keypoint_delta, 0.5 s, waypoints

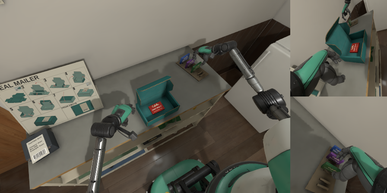R 361 674 709, -5 100 6, -60 -8 79, 47, tips 15 15 125, 24 78 126, 6 78 125, -10 40 66, -21 39 59. L -79 644 281, 7 99 16, -35 17 -92, 47, tips 14 -16 124, 23 -78 126, 6 -78 125, -10 -40 66, -22 -39 60. Base. Camera 1578, 0 85 53, 100 0 0

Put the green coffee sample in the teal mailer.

R510509507500501501501500501t500500500i500499499m500500500r500500500l500500500 L500500500498501496501499504t501500501i500499500m500501500r500500499l500500500 B500500500
